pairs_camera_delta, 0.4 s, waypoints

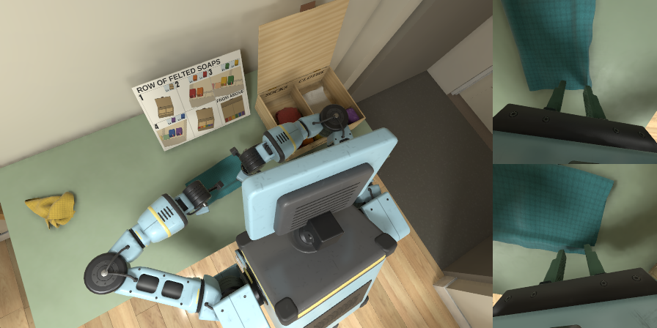R 1 50 1052, -9 29 95, 52 -80 30, 36. L -183 149 999, -13 25 96, 32 93 -20, 34. Base. Camera 1868, 10 -30 -95

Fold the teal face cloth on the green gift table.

R: position x=-1 y=+4 z=-4 rotation rx=-2.6 ry=+6.6 rz=+20.0 | L: position x=+0 y=+0 z=+0 rotation rx=+0.0 ry=+0.1 rz=+0.0 | base forward=+0 left=+0 turn_left=+0.0
